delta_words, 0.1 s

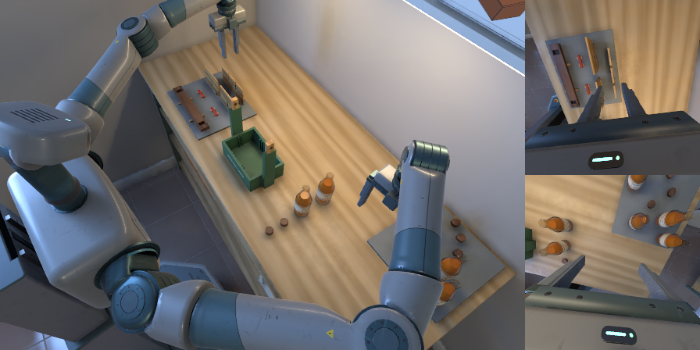R 314 766 374, 0 100 0, 63 0 -78, 128. L -125 808 1131, -1 100 0, 85 0 52, 43. Base. Camera 1034, 0 83 56, 100 0 0

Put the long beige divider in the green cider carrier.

R right 0 L left 1 down 65 tipaway 0 close 15 B500500500
